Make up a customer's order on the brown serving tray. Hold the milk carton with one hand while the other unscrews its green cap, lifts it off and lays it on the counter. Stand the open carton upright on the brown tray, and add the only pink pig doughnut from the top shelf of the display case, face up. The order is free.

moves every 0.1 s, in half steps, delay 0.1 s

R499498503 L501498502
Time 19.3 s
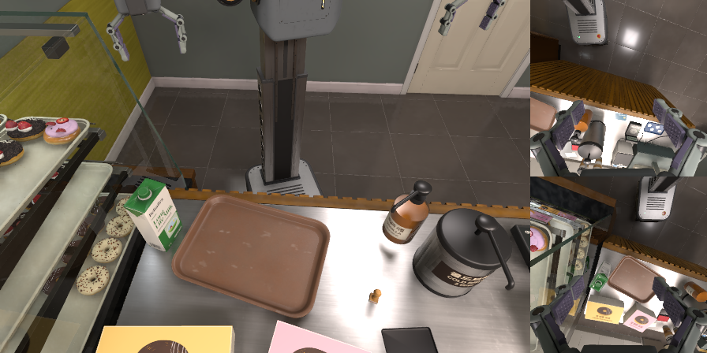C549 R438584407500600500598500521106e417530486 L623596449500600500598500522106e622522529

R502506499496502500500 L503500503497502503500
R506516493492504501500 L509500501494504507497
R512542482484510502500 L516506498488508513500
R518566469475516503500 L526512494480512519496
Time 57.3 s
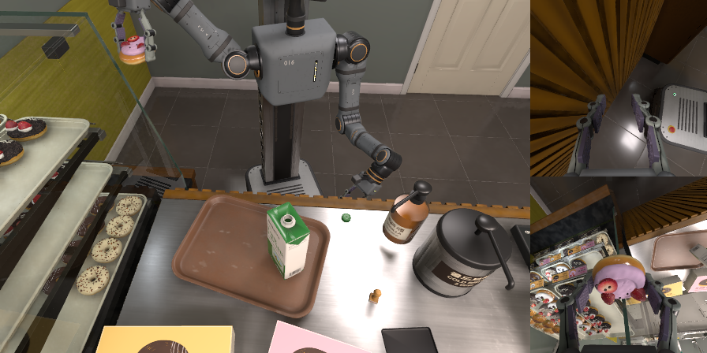C549 R419596432488596474589499455076e421590512 L567740414446579472454500589044e581717506

R596576423507470486500
R582582414504466488500
R568588406501464491500
R559594404497462493500
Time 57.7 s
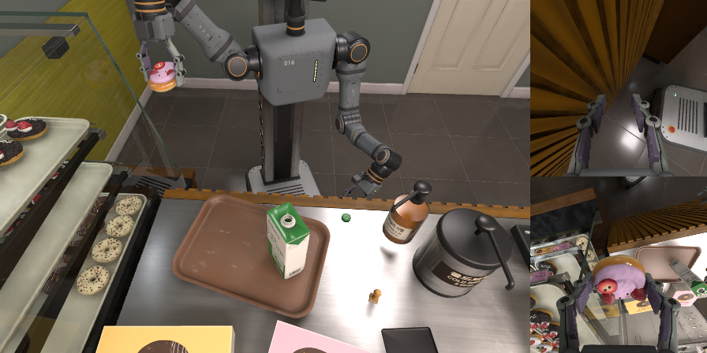C549 R435608419499598478595494470076e423586507 L567740414446579472454500589044e581717506

R550598403495462493500
R546602404493460494500
R544606410493460494500
R542610417493460494500
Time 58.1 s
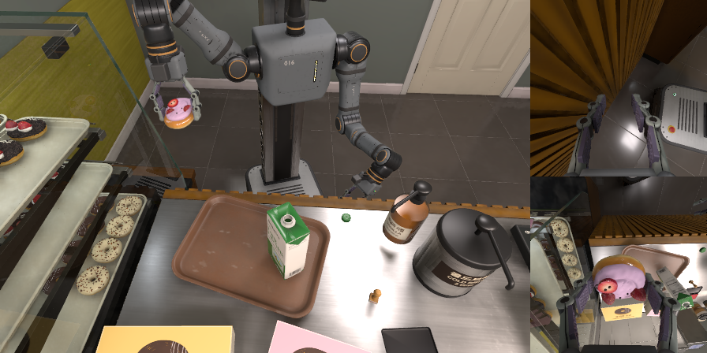C549 R442622405506597478599492488076e424586496 L567740414446579472454500589044e581717506

R543616425493460492500
R543622434493460492500
R543626440491460493500
R541630447491458495500
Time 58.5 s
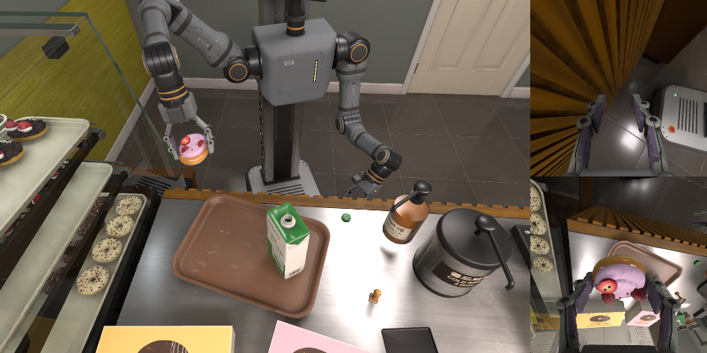C549 R450644391515596477598488514076e423588485 L567740414446579472454500589044e581717506

R544632453490458496500
R543630457488456496500
R546620454484458498500
R546604447478460500500
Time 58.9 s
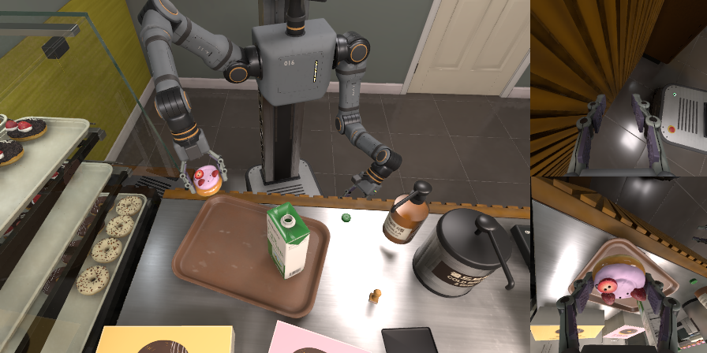C549 R456665383523595477592487538076e424592474 L567740414446579472453500589044e581717506

R549572433473466502500
R548544427467472504500
R541534436472482505500
R529536454477488503500
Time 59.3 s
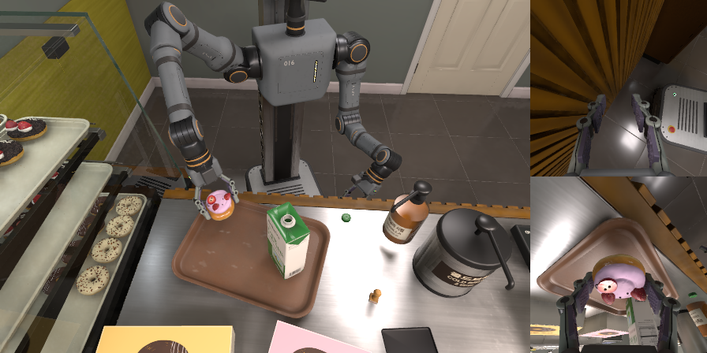C549 R464677372527591469583495556076e431593464 L567740414446579472453500589044e581717506

R516540476
R505538491
R502534499
R499528503
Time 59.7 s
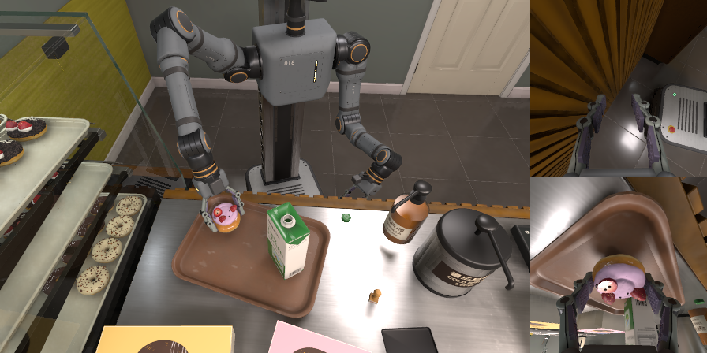C549 R467683367527589464580500559076e435594459 L567740414446579472454500589044e581717506

R501518502
hold
R501502504
hold
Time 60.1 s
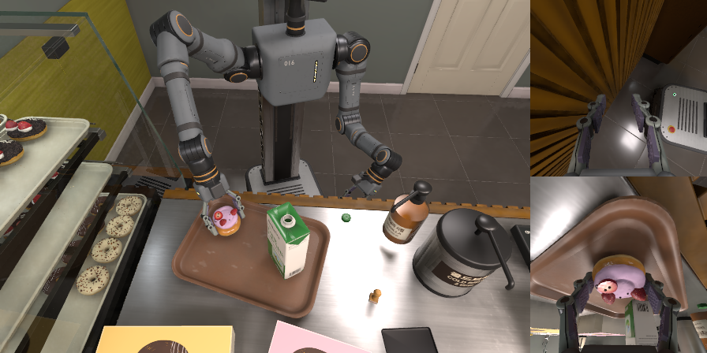C549 R467687367527589464580500559076e435595457 L567740414446579472454500589044e581717506

hold
hold
hold
R499496503
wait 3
R501498502
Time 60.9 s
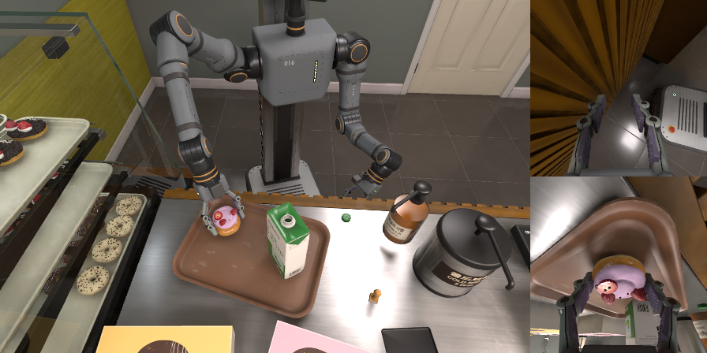C549 R467687367527589464581500559076e435595457 L567740414446579472454500589044e581717506

hold
R501498502500500500528
hold
hold
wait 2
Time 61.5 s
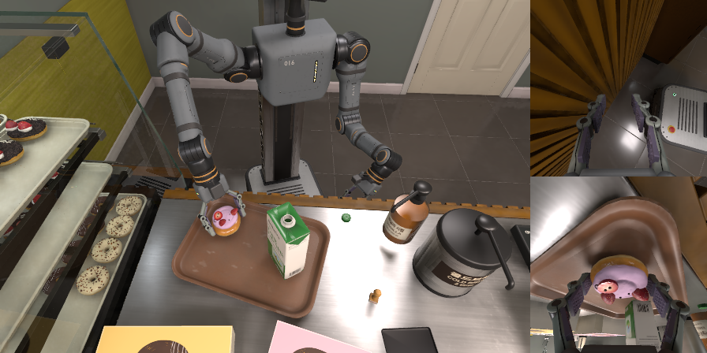C549 R467687367527589464581499559093e435595457 L567740414446579472454500589044e581717506

hold
R500496504
R498486507
R494474513
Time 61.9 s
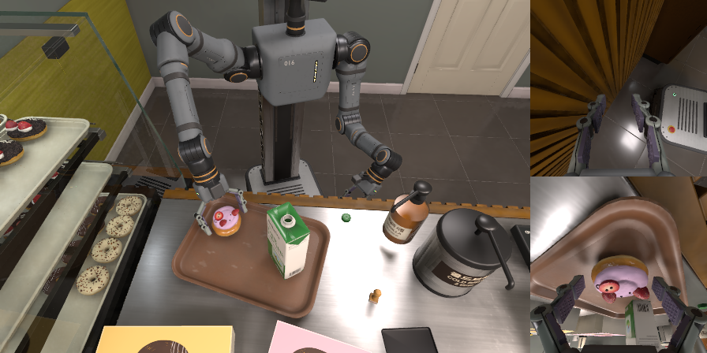C549 R467687367527589464581499559105e435595457 L567740414446579472454500589044e581717506

R490458519
R485446527
R476436537
R469432547
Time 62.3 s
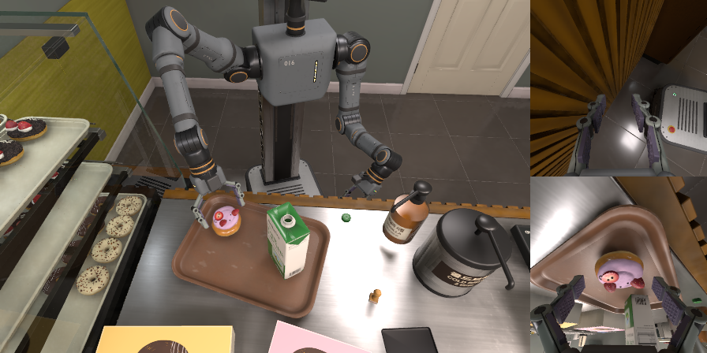C549 R465681370528589463580499559105e431594461 L567740414446579472454500589044e581717506

R463432553
R461434554
R467446547501500502500
R474458538
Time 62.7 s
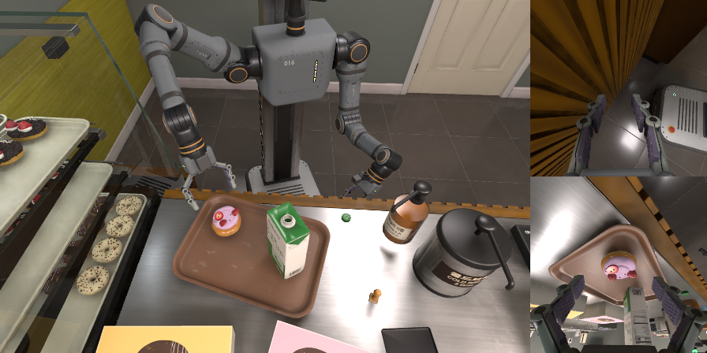C549 R459670378528589463581500559105e420597472 L567740414446579472454500589044e581717506

R486474525
hold
hold
hold
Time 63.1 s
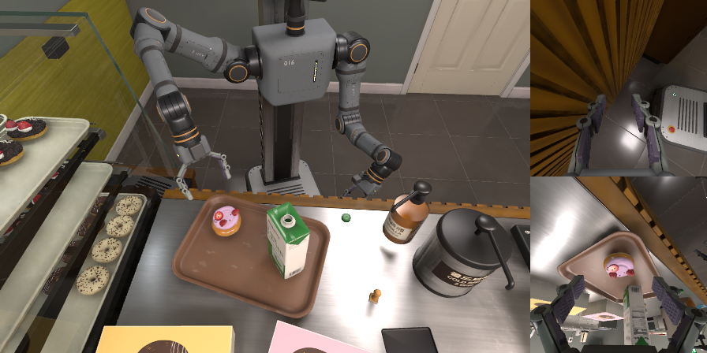C549 R456666381527589463581500559105e414601478 L567740414446579472454500589044e581717506

hold
hold
hold
hold
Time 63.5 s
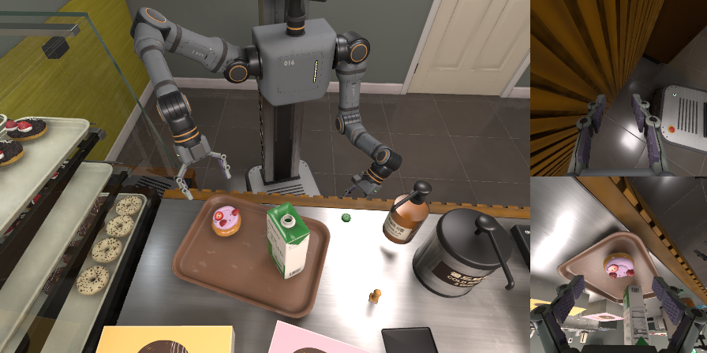C549 R456666381527589464581500559105e414601478 L567740414446579472454500589044e581717506

hold
hold
hold
hold
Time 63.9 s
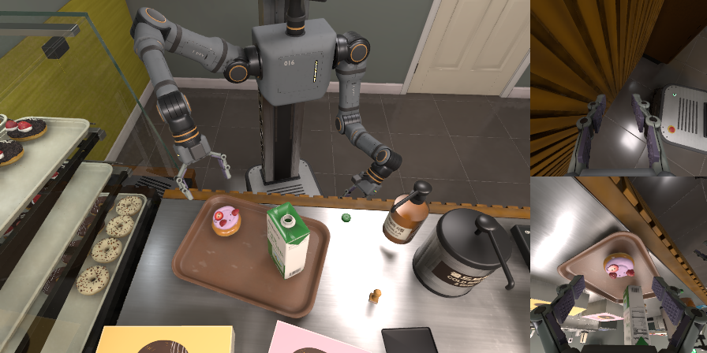C549 R456666381527589464581500559105e414601478 L567740414446579472454500589044e581717506

done
